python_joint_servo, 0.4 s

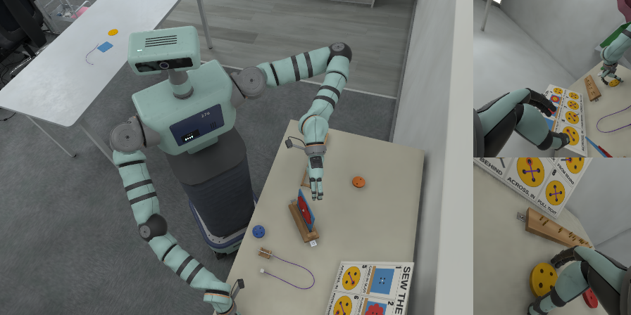R joints 61 22 -48 43 50 -55 49, 677 -168 12, 0 0 -100, 100 1 0, 74, tips 13 -4 105, 18 83 105, 3 83 105. L joints 64 94 -59 133 53 -41 73, 478 221 294, 38 -18 -91, -82 38 -42, 42, tips 12 -12 104, 18 -67 105, 3 -66 105. Torso joints 279. Base. Camera 775 -88 1149, -52 15 -84, 45 89 -12
right.servo_j([1.062, 0.392, -0.831, 0.756, 0.870, -0.955, 0.855])
right.gripper.move(0.074)
right.move_thumb(0.013, -0.004, 0.105)
right.move_index(0.018, 0.083, 0.105)
right.move_middle(0.003, 0.083, 0.105)
left.servo_j([1.118, 1.633, -1.024, 2.330, 0.930, -0.711, 1.278])
left.gripper.move(0.042)
left.move_thumb(0.012, -0.012, 0.104)
left.move_index(0.018, -0.067, 0.105)
left.move_middle(0.003, -0.066, 0.105)
torso.move(0.279)
base.move(0.000, 0.000, 0.000)

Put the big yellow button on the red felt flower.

right.servo_j([1.061, 0.391, -0.831, 0.753, 0.868, -0.951, 0.854])
right.gripper.move(0.065)
right.move_thumb(0.013, 0.000, 0.105)
right.move_index(0.018, 0.077, 0.105)
right.move_middle(0.004, 0.078, 0.105)
left.servo_j([1.119, 1.632, -1.025, 2.328, 0.931, -0.711, 1.277])
